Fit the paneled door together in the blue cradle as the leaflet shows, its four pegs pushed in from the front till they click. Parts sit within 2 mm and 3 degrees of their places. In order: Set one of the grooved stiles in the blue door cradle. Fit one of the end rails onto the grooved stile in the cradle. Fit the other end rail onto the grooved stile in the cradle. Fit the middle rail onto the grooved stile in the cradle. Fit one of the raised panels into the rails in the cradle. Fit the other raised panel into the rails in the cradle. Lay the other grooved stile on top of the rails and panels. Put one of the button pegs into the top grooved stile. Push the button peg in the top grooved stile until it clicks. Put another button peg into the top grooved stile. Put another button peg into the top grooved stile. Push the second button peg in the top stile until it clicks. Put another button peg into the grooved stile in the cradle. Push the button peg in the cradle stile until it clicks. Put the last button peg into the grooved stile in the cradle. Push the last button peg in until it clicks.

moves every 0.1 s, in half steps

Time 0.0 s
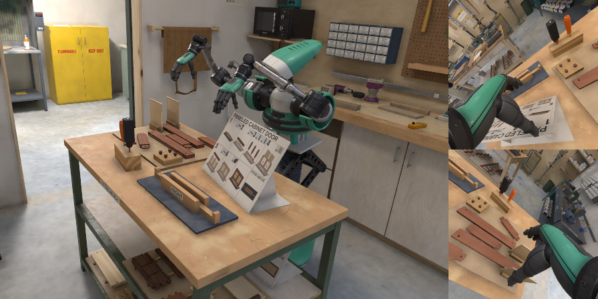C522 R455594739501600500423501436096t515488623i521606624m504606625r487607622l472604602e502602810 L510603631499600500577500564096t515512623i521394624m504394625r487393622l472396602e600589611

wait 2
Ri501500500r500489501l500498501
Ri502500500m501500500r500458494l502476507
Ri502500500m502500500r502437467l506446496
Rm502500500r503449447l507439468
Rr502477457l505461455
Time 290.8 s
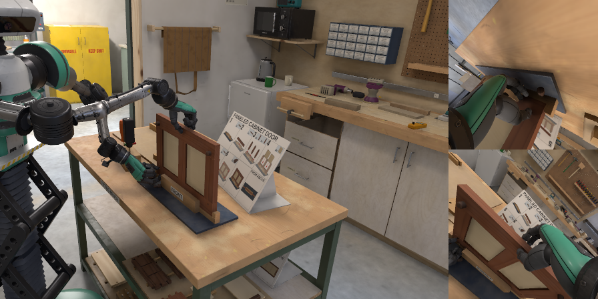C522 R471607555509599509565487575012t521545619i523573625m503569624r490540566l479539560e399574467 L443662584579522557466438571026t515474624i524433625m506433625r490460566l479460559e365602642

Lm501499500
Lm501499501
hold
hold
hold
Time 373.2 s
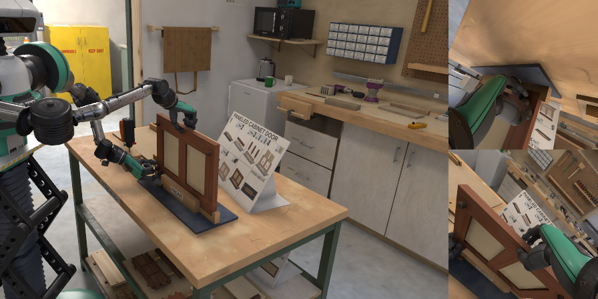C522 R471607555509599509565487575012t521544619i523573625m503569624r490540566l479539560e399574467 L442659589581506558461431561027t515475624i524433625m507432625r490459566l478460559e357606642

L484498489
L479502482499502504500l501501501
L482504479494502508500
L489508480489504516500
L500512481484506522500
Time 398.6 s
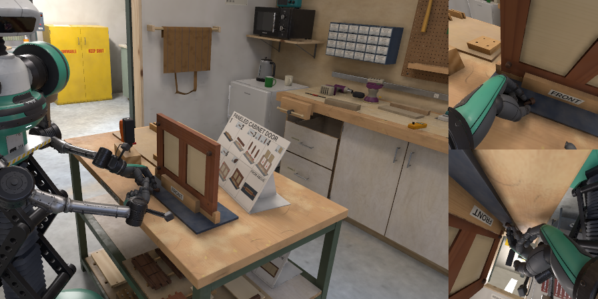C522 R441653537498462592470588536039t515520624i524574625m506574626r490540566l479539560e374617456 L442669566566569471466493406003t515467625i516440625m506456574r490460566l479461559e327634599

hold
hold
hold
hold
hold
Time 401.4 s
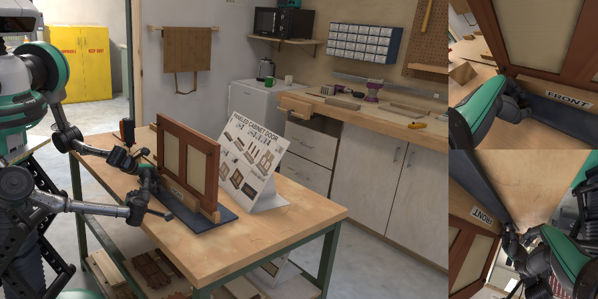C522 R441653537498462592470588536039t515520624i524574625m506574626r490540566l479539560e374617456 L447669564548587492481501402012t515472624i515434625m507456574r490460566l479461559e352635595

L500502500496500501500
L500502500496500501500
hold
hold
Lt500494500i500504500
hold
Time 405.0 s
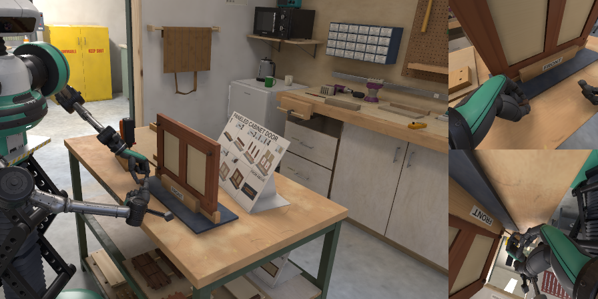C522 R441653537498462592470588536039t515520624i524574625m506574626r490540566l479539560e374617456 L429666574520588456409500459003t516466624i515439625m507456568r490459561l479460555e338608643

L479504513500536500500
L479504513500536500500
L481506513500534500500
L482510510501530502500
L488512508500522500500
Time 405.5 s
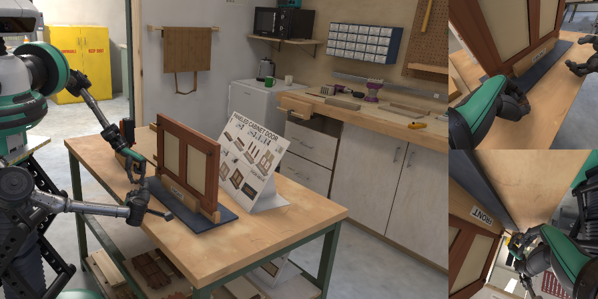C522 R441653537498462592470588536039t515520624i524574625m506574626r490540566l479539560e374617456 L424668576506588453401500488003t516466624i515439625m507456568r490459561l479460555e343591652

L493514504500512500500
L496514501500506500500
L498508501
hold
L500502500
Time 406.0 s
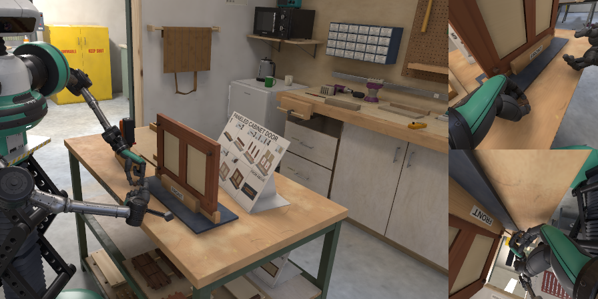C522 R441653537498462592470588536039t515520624i524574625m506574626r490540566l479539560e374617456 L423670577504588452400500492003t516466624i515439625m507456568r490459561l479460555e344590653

hold
hold
L500504500
L500508500
L500508500
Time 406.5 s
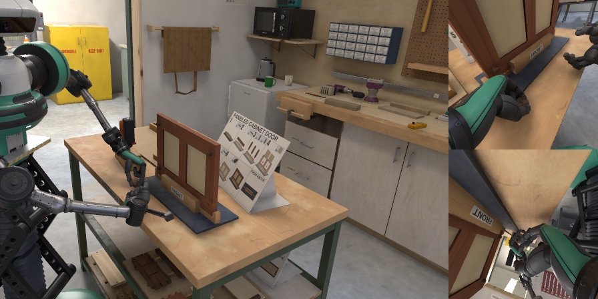C522 R441653537498462592470588536039t515520624i524574625m506574626r490540566l479539560e374617456 L423672577504588452400500492003t516466624i515439625m507456568r490459561l479460555e344591652

L500506500
hold
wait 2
Lt500498500i500502500
Lt500501500i500501500
Li500499500
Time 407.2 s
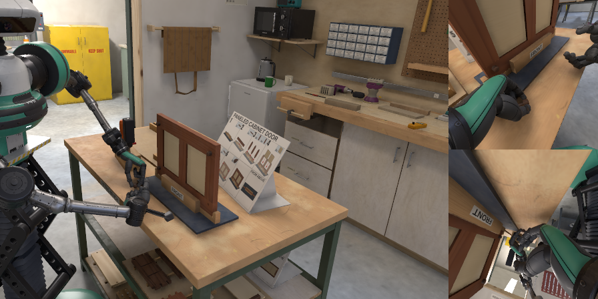C522 R441653537498462592470588536039t515520624i524574625m506574626r490540566l479539560e374617456 L423672577504588452400500492004t516466624i515438625m507456568r490459561l479460555e344592652

Lt500502500i500498500
Lt500502500i500497500
Lt500503500i500497500
Lt500503500i500499500
Lt500503500
Lt500501500i500501500
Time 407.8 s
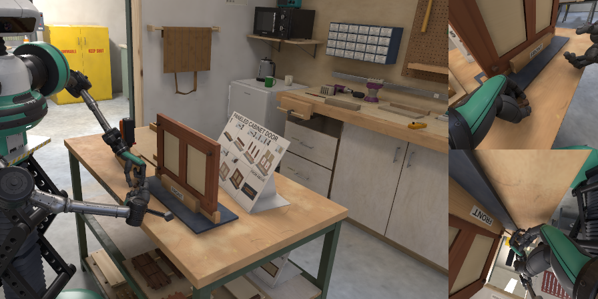C522 R441653537498462592470588536039t515520624i524574625m506574626r490540566l479539560e374617456 L423672577504588452400500492009t516470624i516435625m507456568r490459561l479460555e344592652

hold
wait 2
L499496498506500500500
L499494498515500499500
L501490496525500498500t500502500m500500502r500500502l500500501
L501490496531500498500t499502500i499499500r500501503l500500502
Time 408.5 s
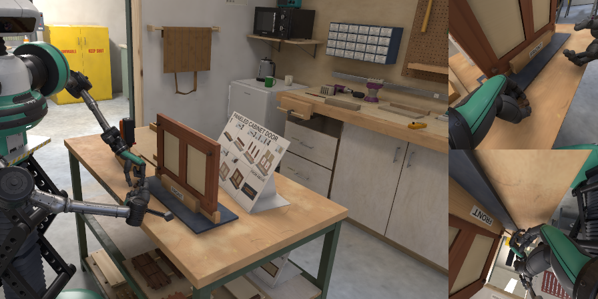C522 R441653537498462592470588536039t515520624i524574625m506574626r490540566l479539560e374617456 L423672577504592461400502492009t516471624i516436625m507456568r490459561l479460555e344593652

L502490493534500499500m500499503
L502492493534500501500i500498500m500500502r500501503l500500502
L500494494536500500500t500501500i500499500m499500502l500500502
L500494494536500500500m499500502
L500496494536498500500m500500502r499500501l500500502e516548467
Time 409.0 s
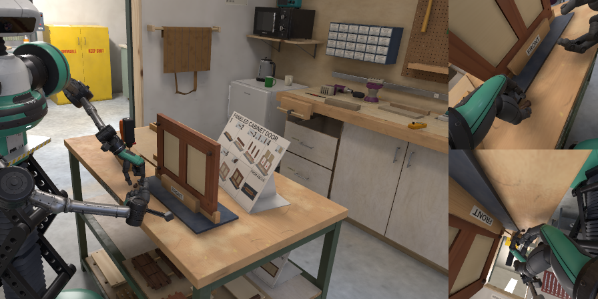C522 R441653537498462592470588536039t515520624i524574625m506574626r490540566l479539560e374617456 L423670577504600492400504493012t515472624i515434625m506456572r491460565l479460558e347603646

L499498492537498502500m500500502
L501498491537498502500l500501501
L501500491537498502500m500500501
L500500494536498500500
L500500494536500500500
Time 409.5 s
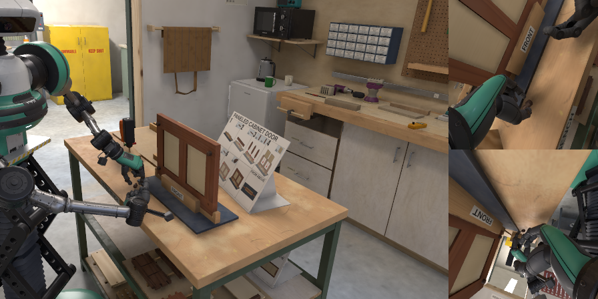C522 R441653537498462592470588536039t515520624i524574625m506574626r490540566l479539560e374617456 L423670576503597526400505492012t515473624i515434625m506457574r490460566l478461560e352616635

L500502494537498502500
L499504492537498502500
L499504492537498502500
L502504493537498502500
L502506493534498501500
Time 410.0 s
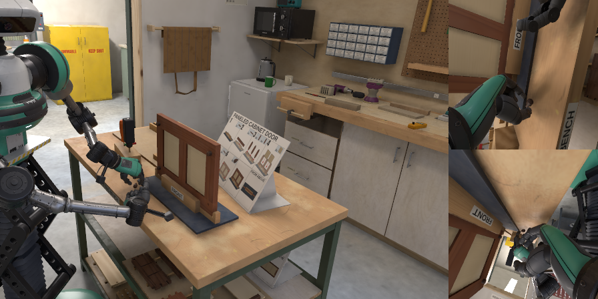C522 R441653537498462592470588536039t515520624i524574625m506574626r490540566l479539560e374617456 L423670575500584554400505492013t515473624i515434625m506457574r490460566l478461560e359624622

L500506494532500502500
L498506494526500502500
L499504496520498502500
L499502498511500501500
hold
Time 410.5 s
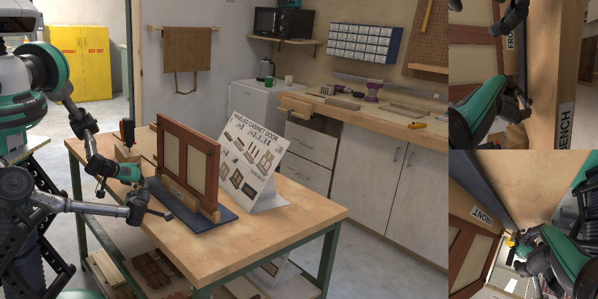C522 R441653537498462592470588536039t515520624i524574625m506574626r490540566l479539560e374617456 L423671575498568573400506492013t515473624i515434625m506457574r490460566l478461560e362627614

L500500500500500500500
hold
L500502500
L501504502499500504500
L501508504499498509500e508496499
L503508503501498508500
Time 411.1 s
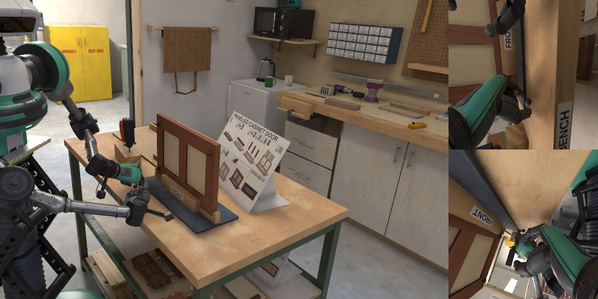C522 R441653537498462592470588536039t515520624i524574625m506574626r490540566l479539560e374617456 L423672575496568573400503492013t515473624i515434625m506457574r490460566l478461560e363627614

L503508501
hold
hold
hold
L499502498
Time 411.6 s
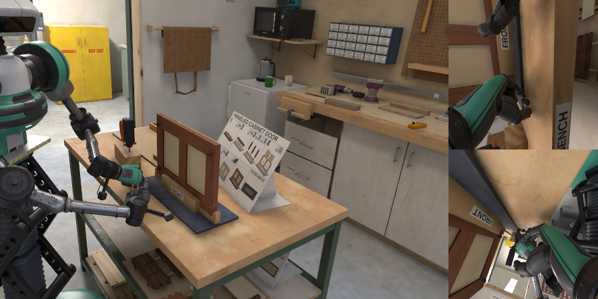C522 R441653537498462592470588536039t515520624i524574625m506574626r490540566l479539560e374617456 L423673575494568573400501491013t515473624i515434625m506457574r490460566l478461560e364627613

L499504498
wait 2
Lt501496500i500504500
hold
Lt501495500i501505500
Lt501496500i501506500
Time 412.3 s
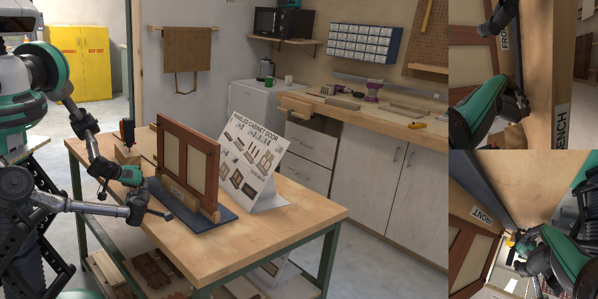C522 R441653537498462592470588536039t515520624i524574625m506574626r490540566l479539560e374617456 L423673575494568573400501491008t514469624i515436626m506457574r490460566l478461560e364627613

Lt501496500i501506500
Lt501496500i501507500
Lt500496500i501508499
Lt501498499i501506498
Lt501494498i502510497m500500499r500499499l501500499
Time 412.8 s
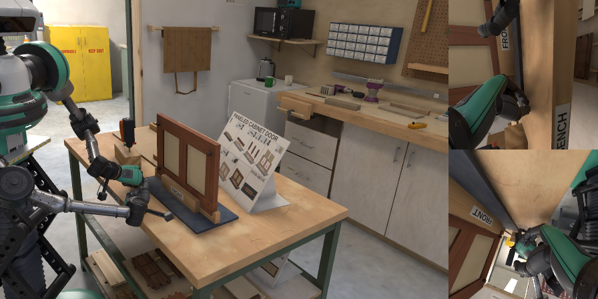C522 R441653537498462592470588536039t515520624i524574625m506574626r490540566l479539560e374617456 L424673575495568573400501491004t515467625i515439626m506456574r490460566l478461560e364627613

Lt501490497i502513496m500500497r500500497l501500497
Li502512496
Lt501489497i502512496m500500497r500500497l501499497
Lm500500497r500500497l501499497
Lm500500497
